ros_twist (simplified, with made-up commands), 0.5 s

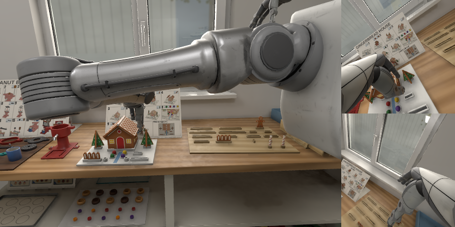R 539 -53 1395, 17 28 -94, 98 4 19, 104, tips 9 -10 133, 25 112 135, 7 113 135, -11 113 131. L 518 478 995, 6 -7 -100, -99 10 -7, 15, tips 15 -29 134, 17 -73 135, 6 -47 80, -11 -43 71. Base. Camera -308 477 1281, 95 -15 -27, -16 -99 -2

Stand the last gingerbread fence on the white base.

right_twist: {linear: {x: 0.000, y: 0.000, z: 0.000}, angular: {x: 0.00, y: 0.00, z: 0.00}}
right_gripper: {position: 0.104}
right_thumb: {thumb_x: 0.000, thumb_y: 0.000, thumb_z: 0.000}
right_index: {index_x: 0.000, index_y: 0.000, index_z: 0.000}
right_middle: {middle_x: 0.000, middle_y: 0.000, middle_z: 0.000}
right_ring: {ring_x: 0.000, ring_y: 0.000, ring_z: 0.000}
left_twist: {linear: {x: 0.030, y: -0.237, z: -0.018}, angular: {x: -0.07, y: 0.02, z: 0.00}}
left_gripper: {position: 0.015}
left_thumb: {thumb_x: 0.000, thumb_y: 0.000, thumb_z: 0.000}
left_index: {index_x: 0.000, index_y: 0.000, index_z: 0.000}
left_middle: {middle_x: 0.000, middle_y: 0.000, middle_z: 0.000}
left_ring: {ring_x: 0.000, ring_y: 0.000, ring_z: 0.000}
cmd_vel: {linear: {x: 0.000, y: 0.000}, angular: {z: 0.000}}
